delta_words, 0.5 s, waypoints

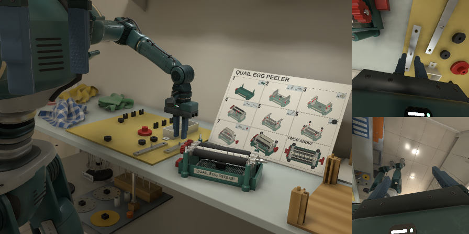R -123 61 358, 0 100 0, -16 0 -99, 110. L 31 397 1127, 1 100 0, -79 0 62, 22. Base. Camera 1304, 1 28 96, 100 -4 0

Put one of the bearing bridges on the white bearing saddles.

R right 0 L left 2 down 22 away 1 tipaway 0 B500500500
